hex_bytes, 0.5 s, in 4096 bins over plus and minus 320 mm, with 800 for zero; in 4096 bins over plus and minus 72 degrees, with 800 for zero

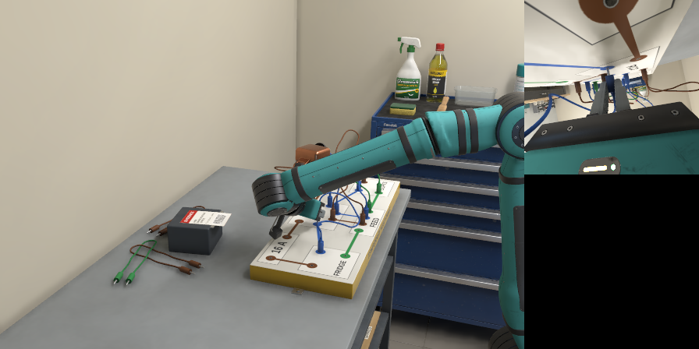R 136 628 1375, 53 51 68, -79 0 62, 12. Base. Camera 703, 0 35 94, 100 1 0

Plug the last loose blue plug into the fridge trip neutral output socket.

8078007EE7FE805805E53800800800
